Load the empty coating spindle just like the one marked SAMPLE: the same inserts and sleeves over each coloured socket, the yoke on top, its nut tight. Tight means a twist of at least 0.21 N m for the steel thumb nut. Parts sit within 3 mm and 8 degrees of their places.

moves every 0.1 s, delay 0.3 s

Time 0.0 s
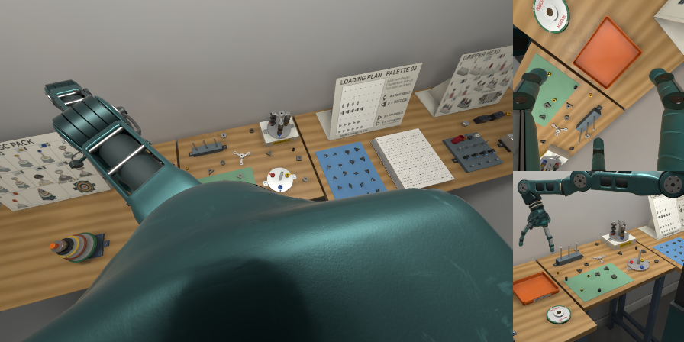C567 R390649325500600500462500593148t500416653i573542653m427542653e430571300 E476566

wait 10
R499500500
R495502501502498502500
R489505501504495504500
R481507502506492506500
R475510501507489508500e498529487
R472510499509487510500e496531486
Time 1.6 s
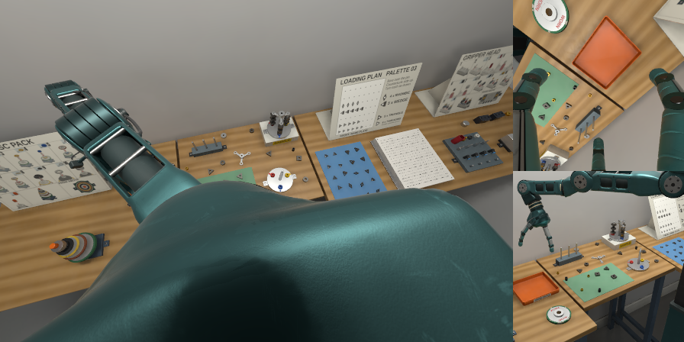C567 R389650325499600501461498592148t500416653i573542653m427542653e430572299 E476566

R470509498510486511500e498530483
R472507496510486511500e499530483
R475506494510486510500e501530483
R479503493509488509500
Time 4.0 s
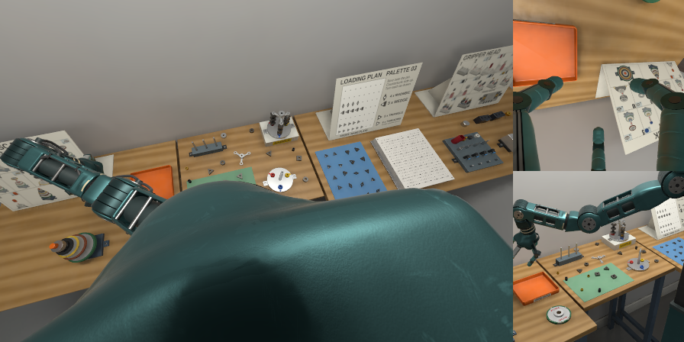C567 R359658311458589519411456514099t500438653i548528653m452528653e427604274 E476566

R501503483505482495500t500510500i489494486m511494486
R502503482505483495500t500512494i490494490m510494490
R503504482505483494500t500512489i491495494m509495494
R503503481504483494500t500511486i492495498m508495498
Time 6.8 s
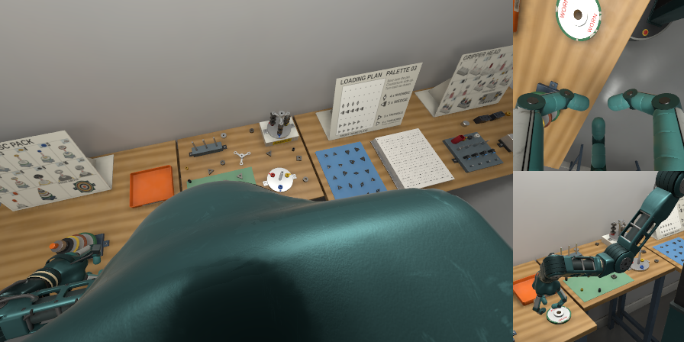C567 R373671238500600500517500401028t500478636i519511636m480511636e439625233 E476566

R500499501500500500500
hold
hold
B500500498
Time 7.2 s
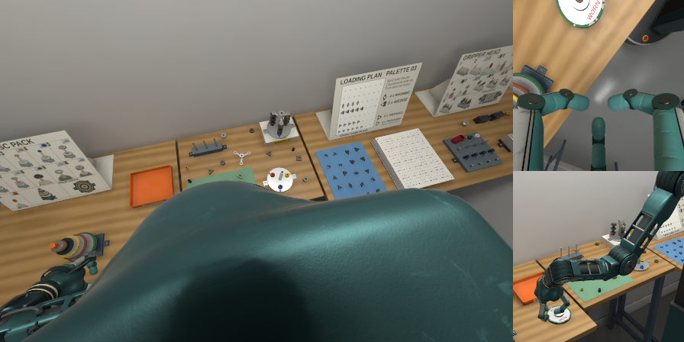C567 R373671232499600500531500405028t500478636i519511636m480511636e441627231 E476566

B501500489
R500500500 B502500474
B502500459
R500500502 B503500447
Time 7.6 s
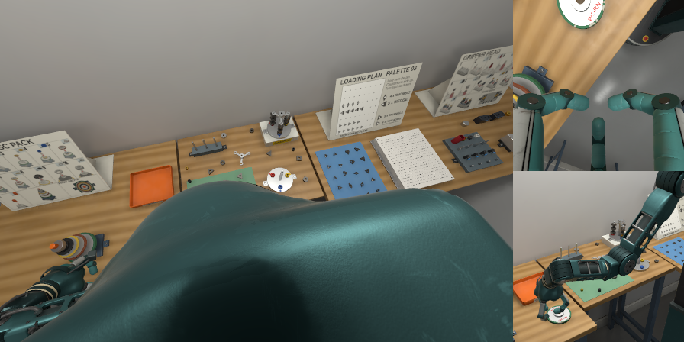C567 R373671232499600500531500405028t500478636i519511636m480511636e441627231 E476566

R500500502 B504500437
B504500430
B504500427
B504500427
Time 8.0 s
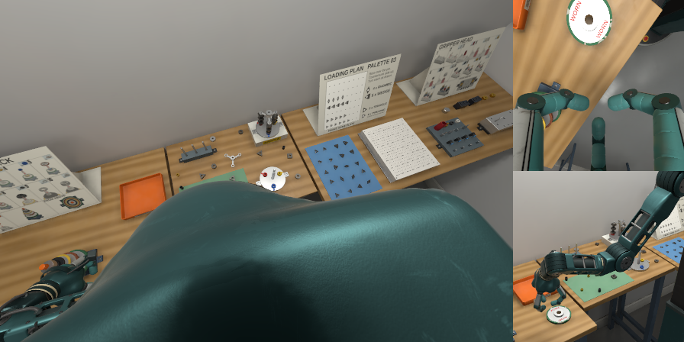C567 R373671232499600500531500405028t500478636i519511636m480511636e441627231 E476566

B504500430
B504500436
B504500446
B503500458
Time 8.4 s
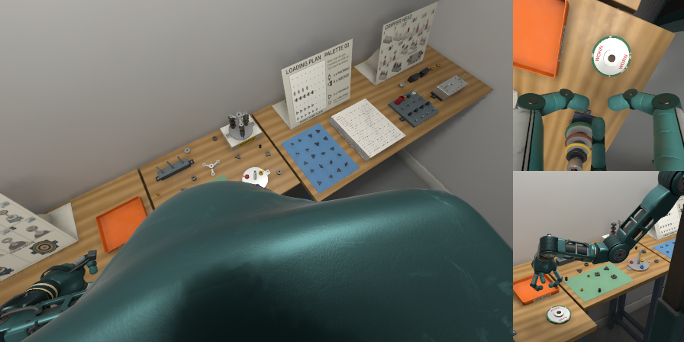C567 R373671232499600500531500405028t500478636i519511636m480511636e441627231 E476566

B502500472
B501500486
R500500498 B502500491
B505500484
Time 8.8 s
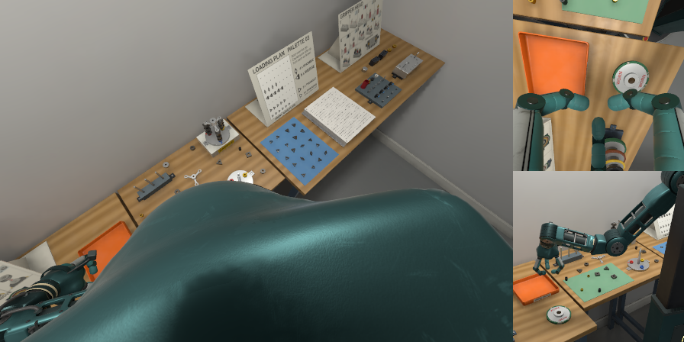C567 R372671232499600500531500405028t500478636i519511636m480511636e441627230 E476566

B510500469
R500500503 B514499454
B517499442
R500500504 B520499434
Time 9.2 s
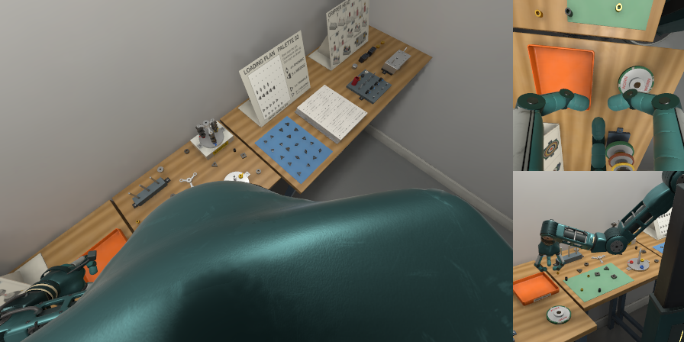C567 R372671232499600500531501405028t500478636i519511636m480511636e441627231 E476566

B522499428
B523498425
B522498425
B521498431
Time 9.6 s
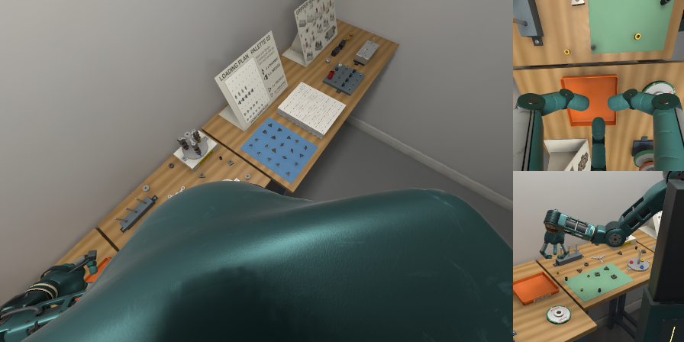C567 R373671232500600500531500405028t500478636i519511636m480511636e441627231 E476566

B519499438
B517499447
B513499458
B508499472
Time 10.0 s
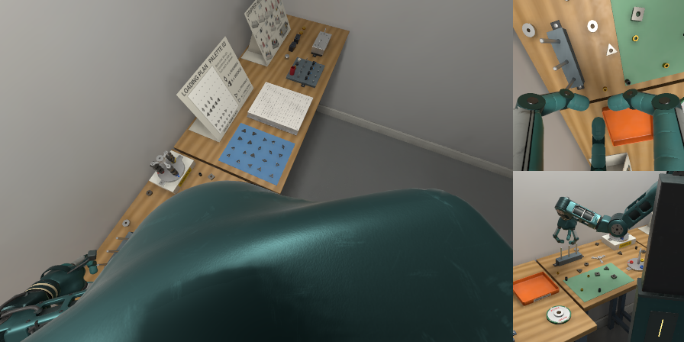C567 R373671232500600500531500405028t500478636i519511636m480511636e441627231 E476566

B504500488
R501500496
hold
R500500499
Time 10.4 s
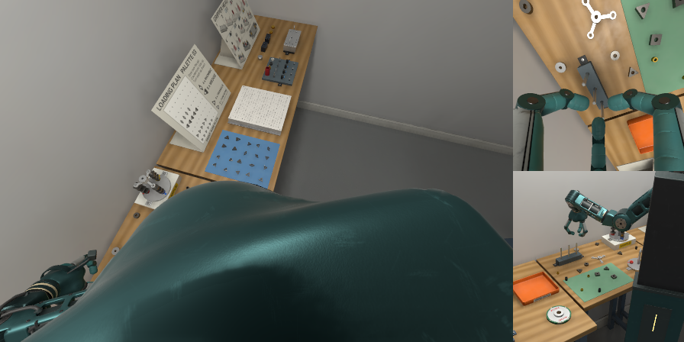C567 R373671232500600500531500405028t500478636i519511636m480511636e441627230 E476566

hold
hold
E504499
E521494
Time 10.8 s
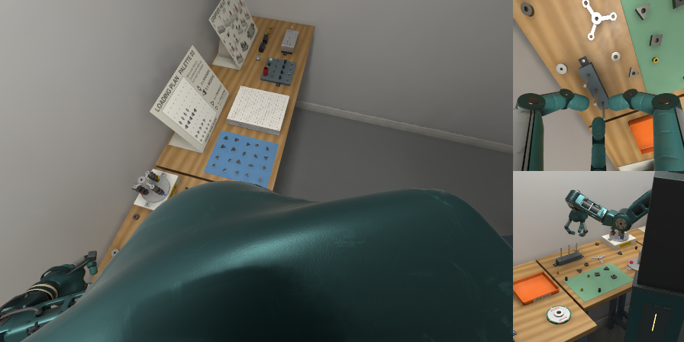C567 R373671232499600500531500405028t500478636i519511636m480511636e441627231 E476566

E550486
E583477
E613469
R500500500 E636462
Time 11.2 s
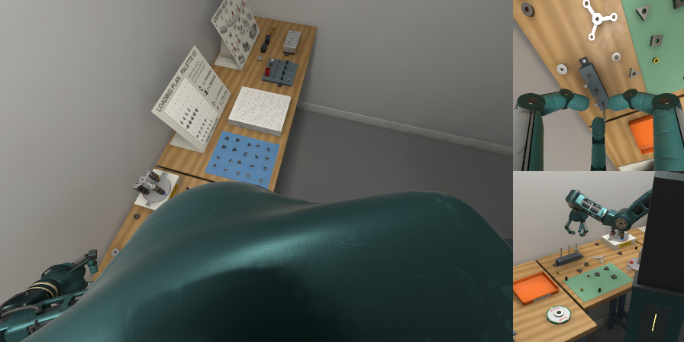C567 R373672235499600500529500404028t500478636i519511636m480511636e441627232 E477566

E650459
E652458
E644460
E625465
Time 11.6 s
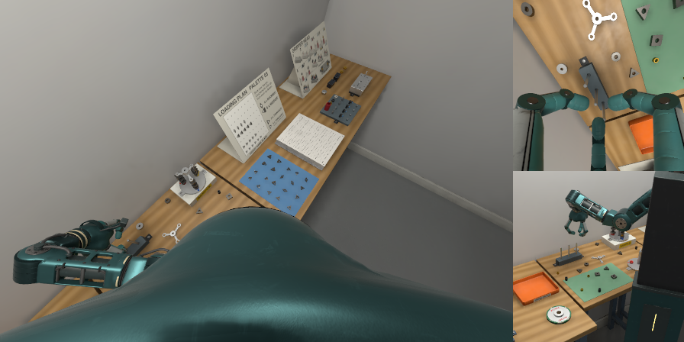C560 R385674284500600500487500401028t500478636i519511636m480511636e446629253 E501559

E597473
E562483
hold
hold
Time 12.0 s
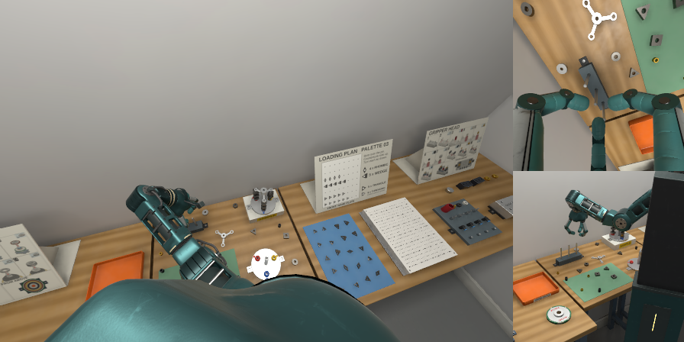C550 R438677338500600501431500427028t500478636i519511636m480511636e470633277 E537549

hold
hold
hold
hold
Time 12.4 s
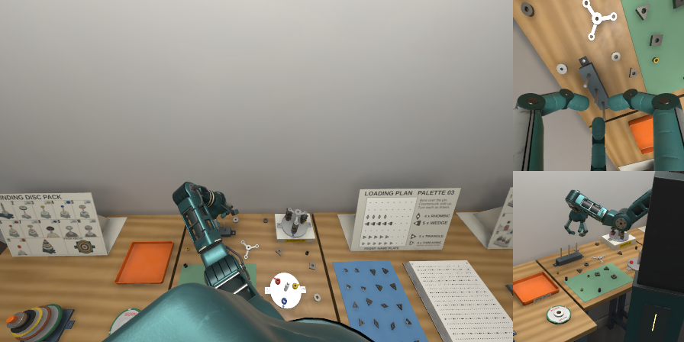C547 R462679348500600501418500443028t500478636i519511636m480511636e481634282 E550546

R503503505
R505507510499501500500
R506517513499503500500
R506527513500504500500
R505529510500503500500
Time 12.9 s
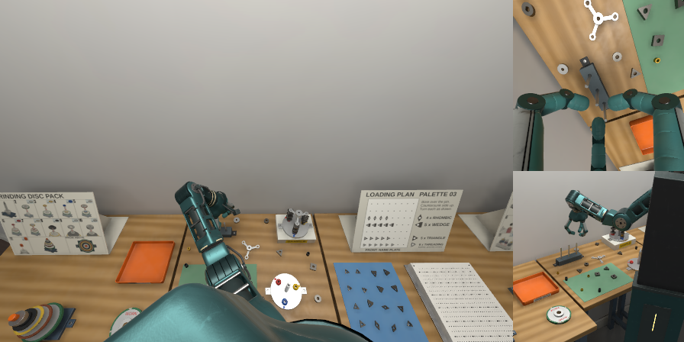C547 R464680349500600500417500444028t500478636i519511636m480511636e481634282 E550546

R503526506500502500500
R501519502501502500500
R500513500
R500507500
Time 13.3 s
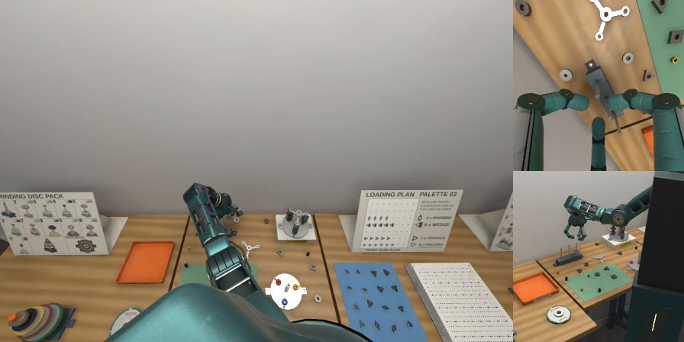C547 R466690354500600499415500448028t500478636i519511636m480511636e481631286 E550546

R500502500
hold
hold
R500510500t500502500i498499500m502499500
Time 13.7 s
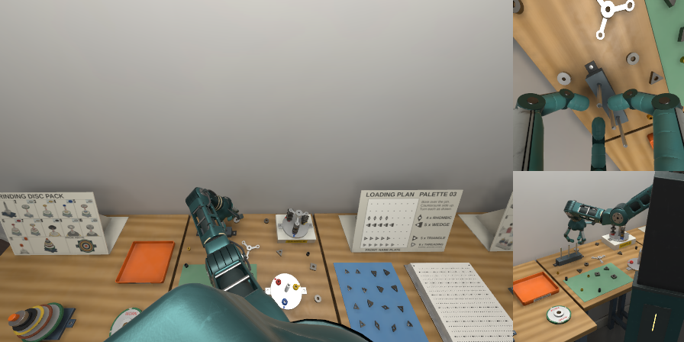C547 R466695355500600500414500449028t500478636i519511636m480511636e481630287 E550546

R499520499t500504500i496497500m504497500
R499519499t500504500
R500511500t500504500i496497500m504497500
R500505501t500504500i496497500m504497500
Rt500504500i496497500m504497500
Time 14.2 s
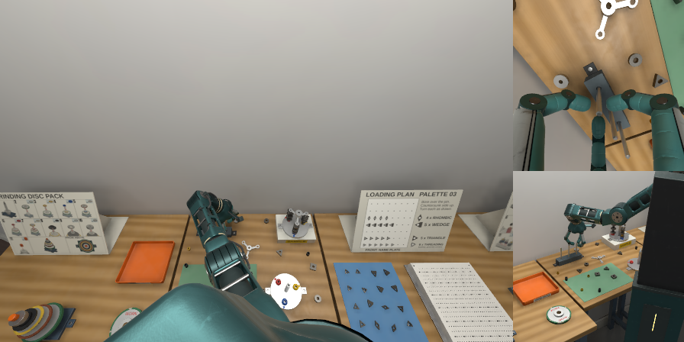C547 R466701354500600500414500449023t500480636i517510637m483510637e480629288 E550546

Rt500504500i495497500m505497500
Rt500504500i495497500m505497500
Rt500504500i495497500m505497500
Rt500504500i495497500m505497500
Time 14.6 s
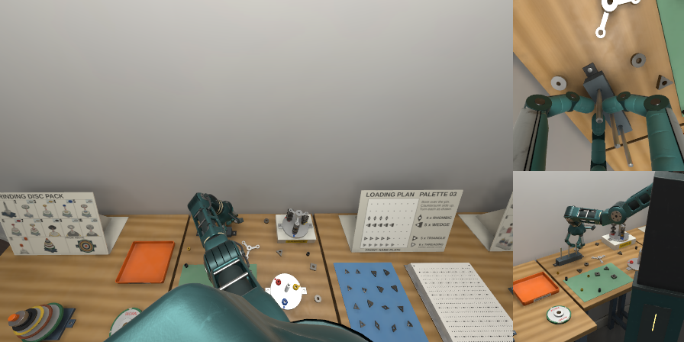C547 R466703354500600500414500449012t500485636i512507637m488507637e480628289 E550546

Rt500501499i498499498m502499498
Rt500502497i495497495m505497495
Rt500504496i493496493m507496493
hold
hold
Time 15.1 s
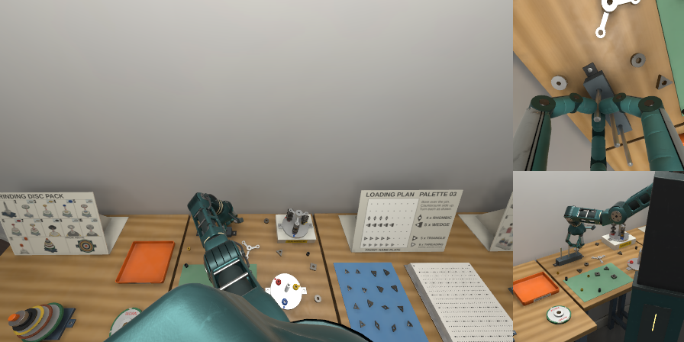C547 R466703355500600500414500449004t500488637i509505638m491505638e480628289 E550546

R500495500
R500489500
R501480499
R504474497
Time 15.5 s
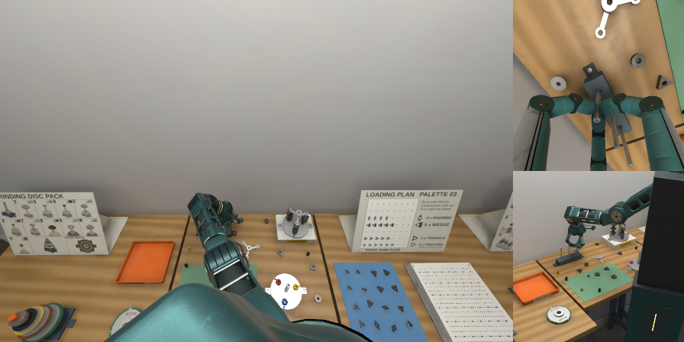C547 R466703354500600500414500449004t500488636i508505636m492505636e480628289 E550546

R519478486
R535487473
R544494465500501500500
R546496464
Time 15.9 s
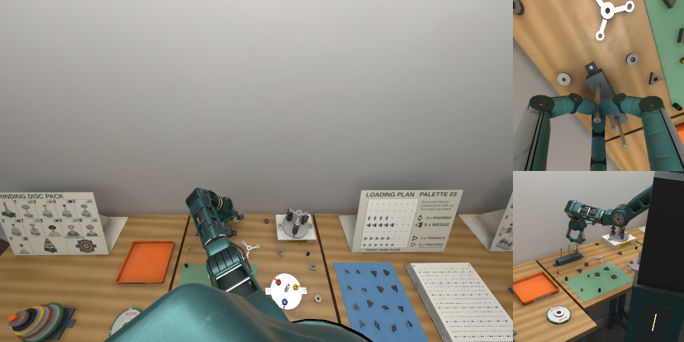C547 R467694353500600500414500449003t500489636i508505636m492505636e482631286 E550546

R546498465499501500500
R545499465
R544500465
R544501466
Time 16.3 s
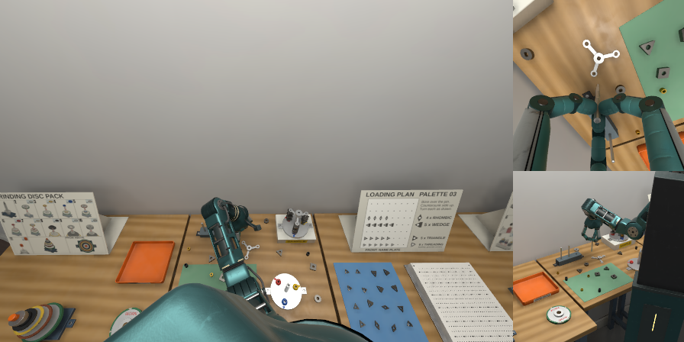C547 R485691339500600501414500450003t500489636i508505636m492505636e493644271 E550546

R545501466500501500500
R545501465
R544502465
R544502466499501499500
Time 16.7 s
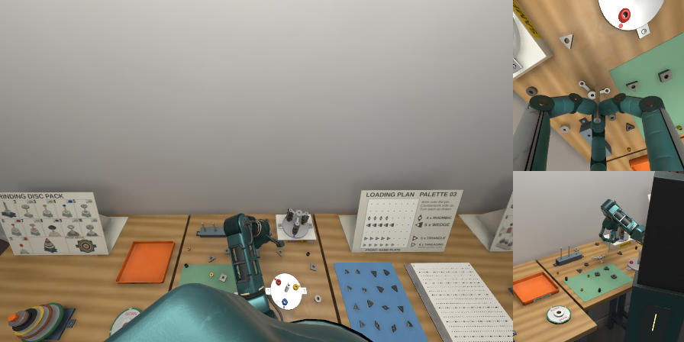C547 R504691323499600500413500450003t500489636i508505636m492505636e503651255 E550546

R543503466
R543504467
R539505469
R533506474
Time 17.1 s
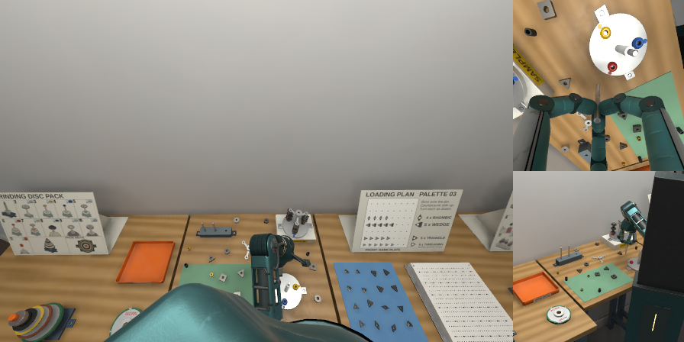C547 R522691308499600500413499451003t500489636i508505636m492505636e508653238 E550546

R522508483500501499500
R511508491
R504506497i495496495m505496495
hold
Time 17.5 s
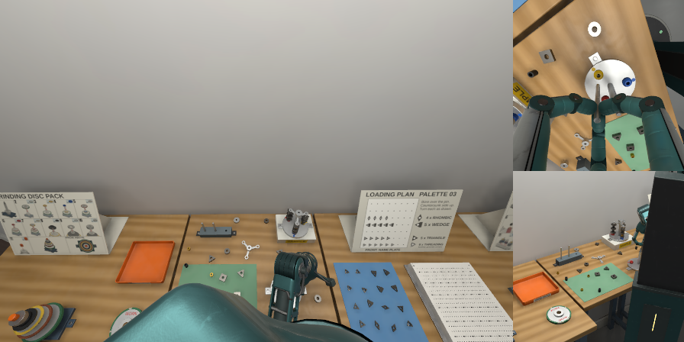C547 R538694295499600500412499452003t500489636i508505636m492505636e506653226 E550546

hold
hold
R499502500
R498506500
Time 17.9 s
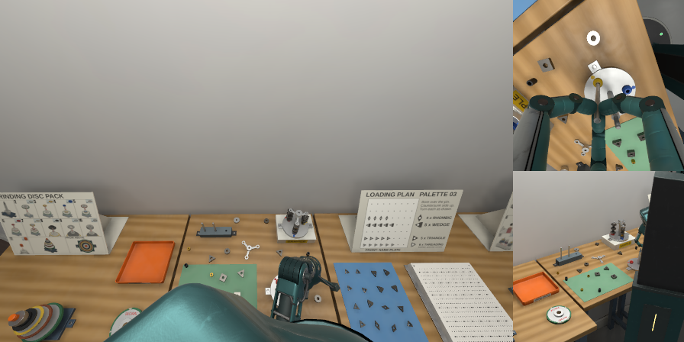C547 R540696294500600500412500452003t500489636i508505636m492505636e505653224 E550546

R499508500
R500508500i495496496m505496496
R500510500
R500511500
R500509500
